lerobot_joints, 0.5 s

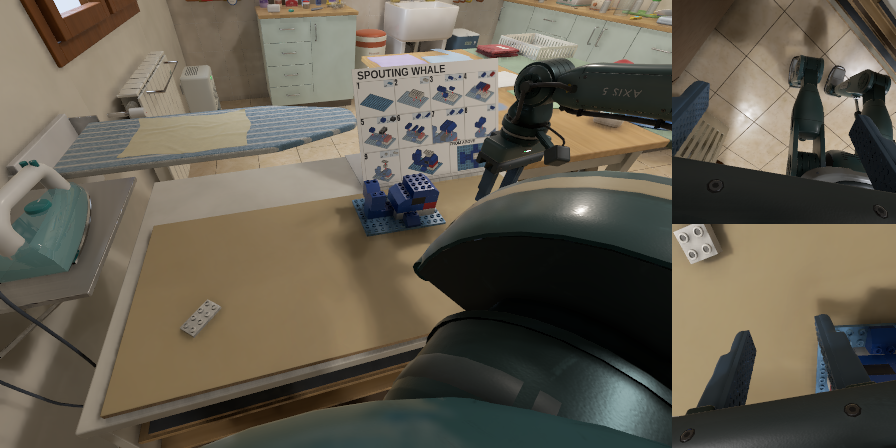R joints 63 120 -76 101 -78 77 3, 206 -617 950, 1 0 -100, 37 93 1, 47. L joints -6 121 33 125 -50 91 -133, 301 282 1125, 0 0 -100, 0 -100 0, 110. Torso joints 374. Base. Head -45 43. Camera 88 -59 1308, 52 -52 -68, -71 -71 0
{"right_j1.pos": 63.1, "right_j2.pos": 119.9, "right_j3.pos": -76.0, "right_j4.pos": 101.2, "right_j5.pos": -78.5, "right_j6.pos": 77.5, "right_j7.pos": 3.4, "right_grip.pos": 43, "left_j1.pos": -5.7, "left_j2.pos": 121.0, "left_j3.pos": 33.2, "left_j4.pos": 125.4, "left_j5.pos": -50.2, "left_j6.pos": 91.0, "left_j7.pos": -133.4, "left_grip.pos": 100, "t1.pos": 374.0, "forward.pos": 0.0, "left.pos": 0.0, "turn_left.pos": 0.0, "pan.pos": -45.1, "tilt.pos": 42.6}

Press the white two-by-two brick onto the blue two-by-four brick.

{"right_j1.pos": 67.5, "right_j2.pos": 128.3, "right_j3.pos": -88.8, "right_j4.pos": 97.1, "right_j5.pos": -77.4, "right_j6.pos": 71.5, "right_j7.pos": -15.8, "right_grip.pos": 43, "left_j1.pos": -5.7, "left_j2.pos": 121.1, "left_j3.pos": 33.3, "left_j4.pos": 125.2, "left_j5.pos": -50.0, "left_j6.pos": 91.1, "left_j7.pos": -133.4, "left_grip.pos": 100, "t1.pos": 372.8, "forward.pos": 0.0, "left.pos": 0.0, "turn_left.pos": 0.0, "pan.pos": -45.1, "tilt.pos": 42.6}
